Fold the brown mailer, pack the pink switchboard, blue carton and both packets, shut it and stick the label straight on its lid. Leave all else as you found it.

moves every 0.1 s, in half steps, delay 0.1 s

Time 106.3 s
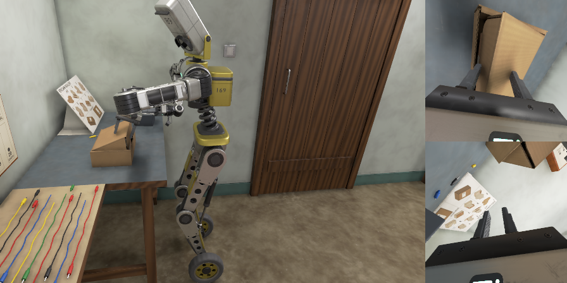C525 R402633633408493462536447423026e445586703 L396640554464593493408464483064e426577487

R541504576453504480500 L506508500501500497519
R543504577454504482500 L515506500504500488500
R543504577452504482500 L523508504503500481533
R541506576451504480500 L523510504502500484500
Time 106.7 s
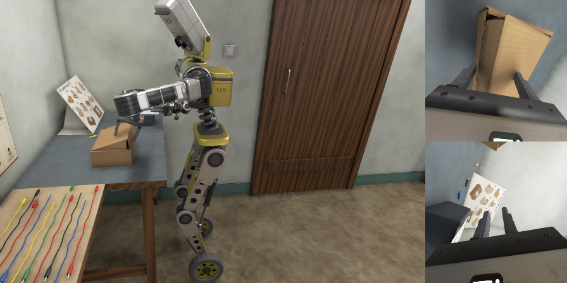C525 R411634650406494466524419447026e453578707 L399643554468594494407467483097e426579487

R542506578453504480500 L520514503503500486500
R543506577453504480500 L516528502503500486500
R543506576452504482500 L509536501501500487500
R540504574452504482500 L507536502501500487500
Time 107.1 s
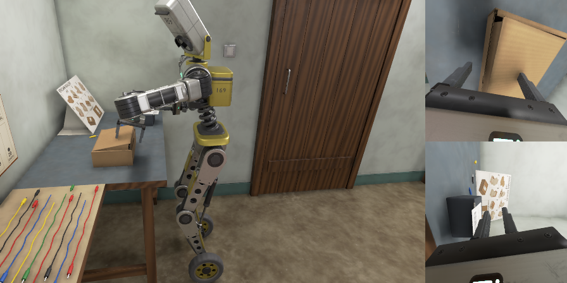C525 R421635667404498470509403479026e459571709 L402647555477597496404477482101e426581487

R532504560462502485500 L504528500502500488500
R516502530482502492500
L502488499
L499448496
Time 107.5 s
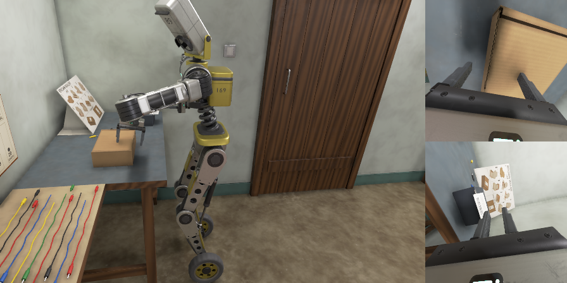C525 R427636677404500472500400500026e461568709 L403650555482598497403482482101e427583487

L480422487500500496500
L454434471503500490500
L432454458503500486500
L423464453503500486500e502472493
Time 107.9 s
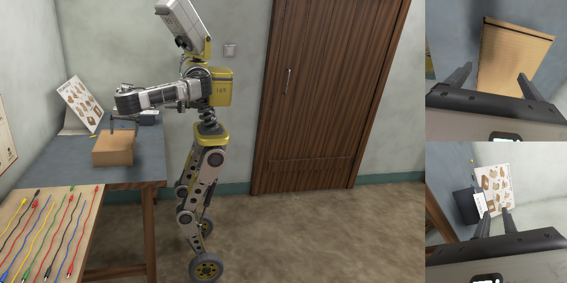C525 R427636677404500472500400500026e461568709 L396637551488599498402487482100e427577485

L421468454503500486460e496474501
L421470452503500486460
L437476460502500488460
L469486480500500496460
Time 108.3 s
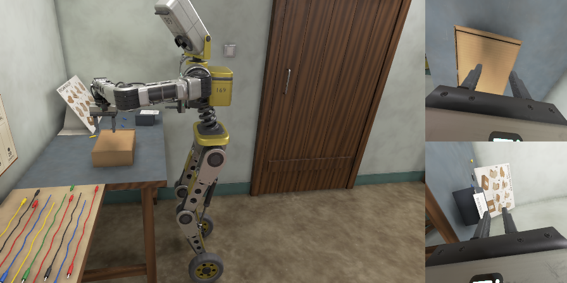C525 R426636677404500472500400500026e461568709 L379630540499600500402499482046e427572485

L494496496498500501460
L500502500498500501480
L500502500
hold
